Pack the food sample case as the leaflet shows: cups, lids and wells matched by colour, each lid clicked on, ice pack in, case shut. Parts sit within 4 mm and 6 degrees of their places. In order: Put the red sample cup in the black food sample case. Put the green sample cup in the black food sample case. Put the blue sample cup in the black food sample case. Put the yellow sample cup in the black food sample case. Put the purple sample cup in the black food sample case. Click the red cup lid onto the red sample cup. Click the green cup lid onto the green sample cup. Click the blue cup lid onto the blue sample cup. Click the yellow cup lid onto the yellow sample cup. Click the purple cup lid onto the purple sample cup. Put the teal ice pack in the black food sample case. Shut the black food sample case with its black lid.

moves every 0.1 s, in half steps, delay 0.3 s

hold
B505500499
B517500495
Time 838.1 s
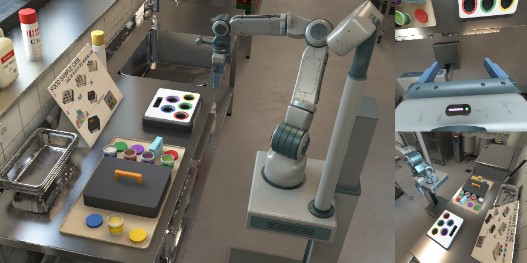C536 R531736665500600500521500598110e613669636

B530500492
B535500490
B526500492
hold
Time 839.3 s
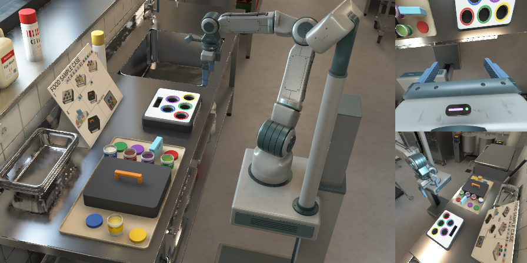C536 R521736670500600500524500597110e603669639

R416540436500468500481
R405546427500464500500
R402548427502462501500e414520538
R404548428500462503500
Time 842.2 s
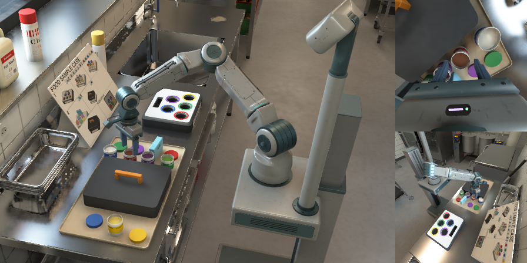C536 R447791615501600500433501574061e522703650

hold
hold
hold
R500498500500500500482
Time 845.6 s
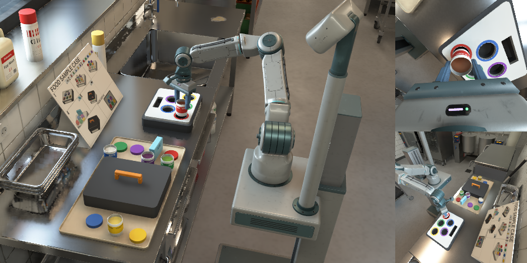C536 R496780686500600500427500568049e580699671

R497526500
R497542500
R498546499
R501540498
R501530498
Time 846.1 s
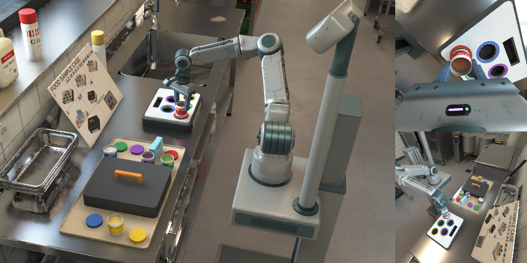C536 R495785686500600500427500568049e579701672

R500518500
hold
R502520501
hold
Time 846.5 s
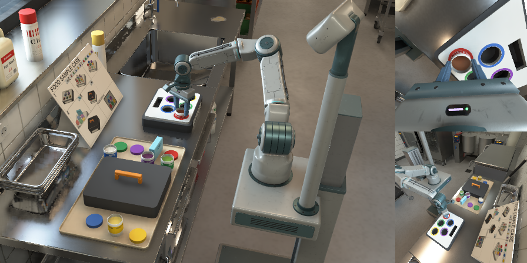C536 R495789686500600500427500568048e578703673

hold
R502510501500500500513
R502500501
R500476500
R499450492
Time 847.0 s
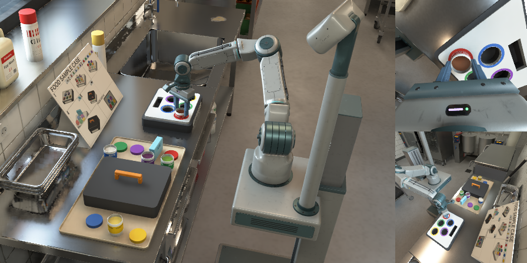C536 R495790686500600500427500568061e578704673

R495450459e506472487
R490464424
R487484396
R485498389
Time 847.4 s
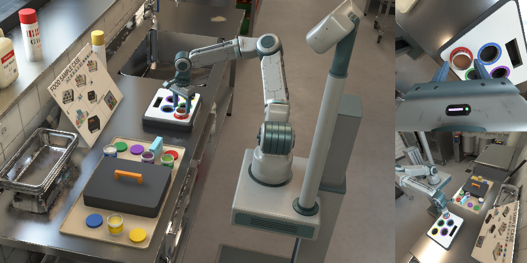C536 R495783683500600500427500568061e579700671

R485506386
R483506388
R486506388
R485506389
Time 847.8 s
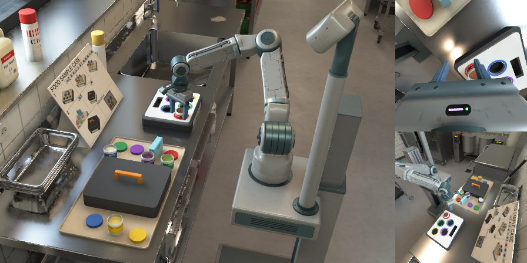C536 R491781662500600500427500568061e575694667

R487506390
R485506389
R486506388
R485506389
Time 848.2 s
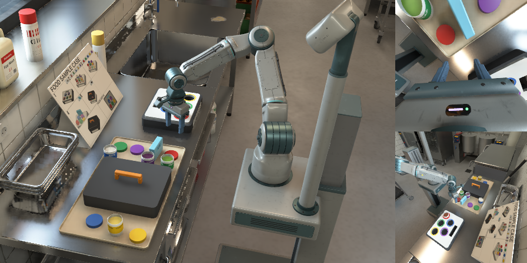C536 R488782642500600500427500568061e568690664

R485506392e439494470
R486508400e440498472
R490512427
R494514456
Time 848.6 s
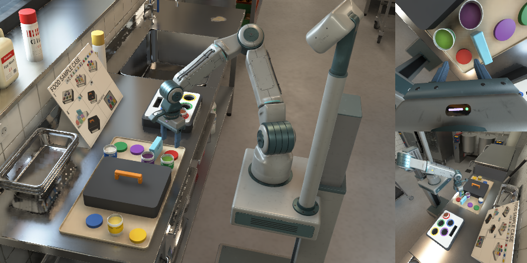C536 R485784618500600501427500568061e553686657

R498510483
R499504494
hold
hold
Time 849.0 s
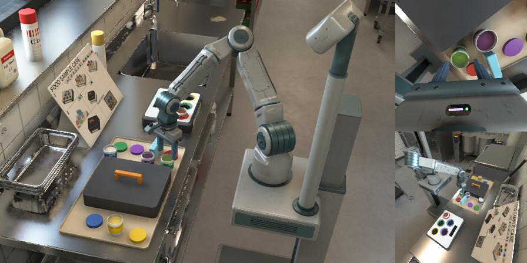C536 R483786607500600501427500568061e546686654

hold
R500518500
R503536500
R501542498
R501534498
R500522500
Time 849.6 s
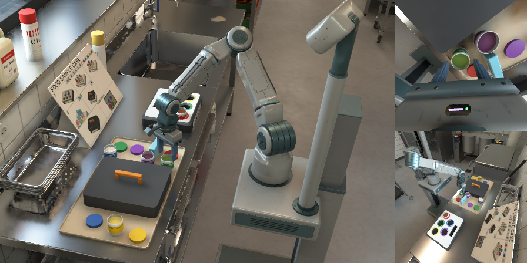C536 R483789607500600500427500568061e544688654

hold
R500500500
hold
hold
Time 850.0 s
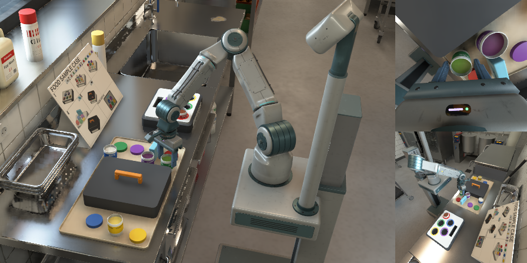C536 R483794607500600500427500568061e541690654

R500500500500500500482
hold
hold
hold
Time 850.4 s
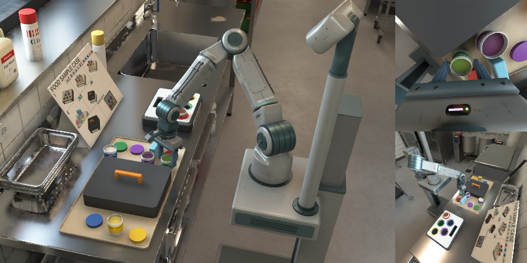C536 R483794607500600500427500568060e542690654

R502488504
R502466510
R504444529
R508434556
R513440585
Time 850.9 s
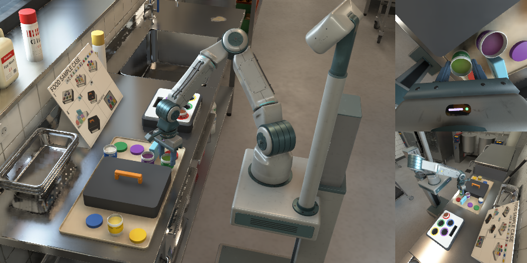C536 R483791607500600500427500568049e544688654

R514456602
R516474609
R517482612
R517486612
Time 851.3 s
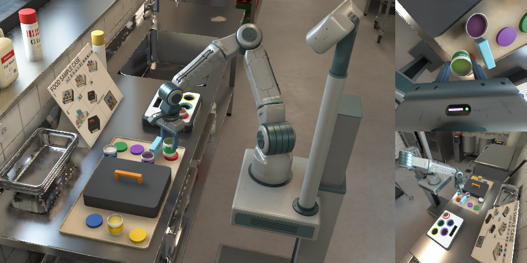C536 R486780622500600500427500568049e558685658

R515484614
R515486614e549522525
R517486612e545524524
R517486612
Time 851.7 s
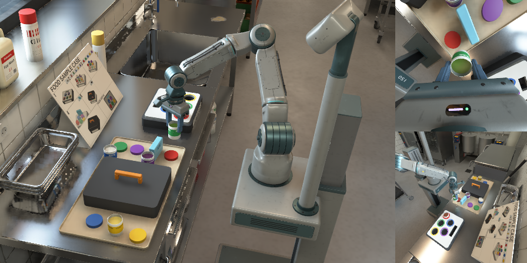C536 R489777645500600500427500568049e571688663

R517484612
R517484612
R517484612
R515486611
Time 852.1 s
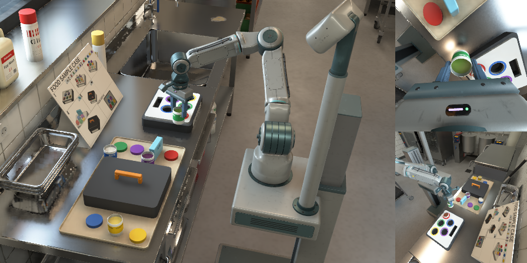C536 R493774667500600500426500568049e579693667

R515488611
R516502606
R514524597
R508540572
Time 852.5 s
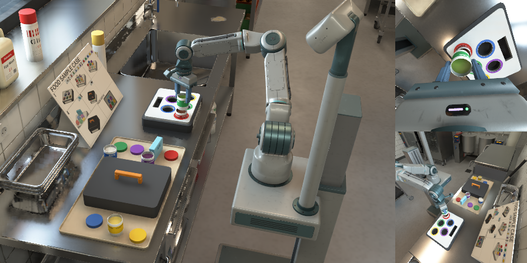C536 R497771687500600499427501568049e581696669

R505544538
R503534513
R500516500
R498504499
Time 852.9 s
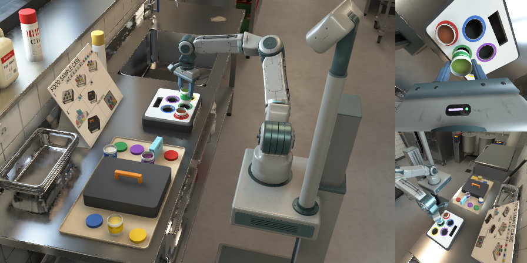C536 R500778705500600499427501568049e581705674

hold
hold
hold
R498512496
R497528495
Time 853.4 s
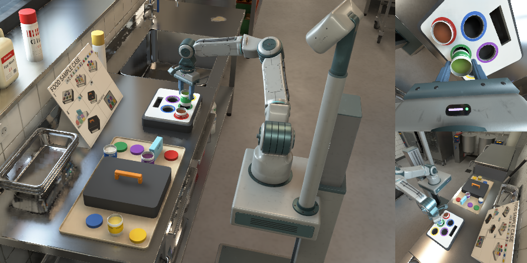C536 R499780705500600500427500568049e581706674

R497544497
R498546499
R500540500
R500530500
R500516500
